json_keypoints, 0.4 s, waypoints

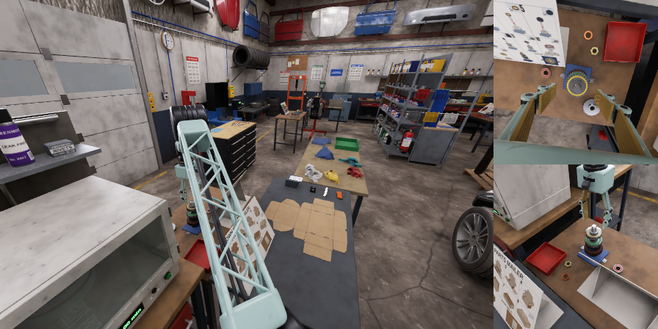R 767 -680 265, 1 -1 -100, -1 100 -1, 102. Camera 17 126 989, 36 -83 -43, -92 -40 0
{"arm": {"points": [765.6, -678.3, 385.2, 767.2, -741.1, 266.1, 766.5, -618.9, 264.3]}}

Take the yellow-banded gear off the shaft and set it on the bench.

{"arm": {"points": [767.0, -676.4, 308.8, 767.2, -737.7, 188.9, 766.6, -615.5, 188.7]}}
